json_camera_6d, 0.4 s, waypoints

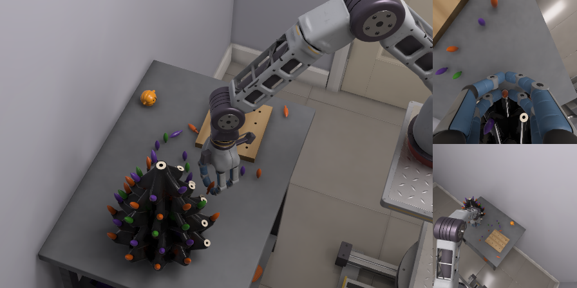R 2 95 1752, -8 68 73, 55 65 -53, 0, tips 18 -6 146, 18 7 146, -18 12 147, -18 -13 147. Camera 1545, 4 -61 -79
{"arm": {"position": [0.002, 0.095, 1.752], "rotation": [0.834, -0.354, 0.423, 0.545, 0.646, -0.535], "gripper": 0.000, "thumb": [0.018, -0.006, 0.146], "index": [0.018, 0.007, 0.146], "middle": [-0.018, 0.012, 0.147], "ring": [-0.018, -0.013, 0.147]}}

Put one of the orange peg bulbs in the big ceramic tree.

{"arm": {"position": [-0.005, 0.096, 1.748], "rotation": [0.834, -0.354, 0.423, 0.546, 0.646, -0.534], "gripper": 0.000, "thumb": [0.018, -0.004, 0.145], "index": [0.018, 0.003, 0.145], "middle": [-0.018, 0.007, 0.145], "ring": [-0.018, -0.007, 0.145]}}
